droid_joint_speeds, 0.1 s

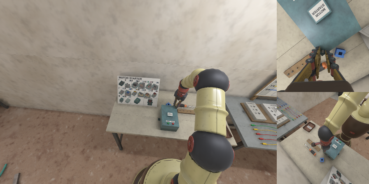R joints 19 28 32 79 0 42 -155, 623 -205 124, -1 0 -100, 70 72 -1, 15. Torso joints 262. Base. Camera 58 184 972, 66 -4 -75, -6 -100 0

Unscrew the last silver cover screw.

[0.02, 0.00, 0.00, 0.00, 0.03, 0.01, 2.02, 0.89, 0.000, 0.000, 0.000, 0.00]
